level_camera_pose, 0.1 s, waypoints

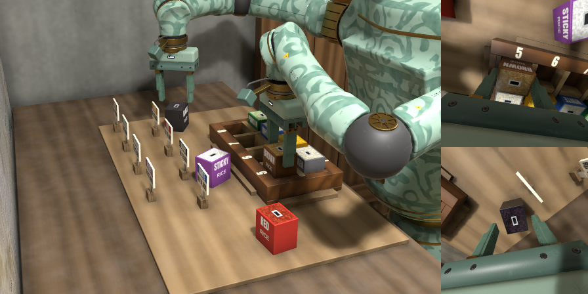R -115 449 1262, 0 100 0, -98 0 20, 62. L 112 454 943, 0 100 1, -35 -1 94, 58. Base. Camera 541, 0 42 91, 100 1 0
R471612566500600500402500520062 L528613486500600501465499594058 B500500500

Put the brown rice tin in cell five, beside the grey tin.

R472612565500600500402500520062 L528617486500600501465499594047
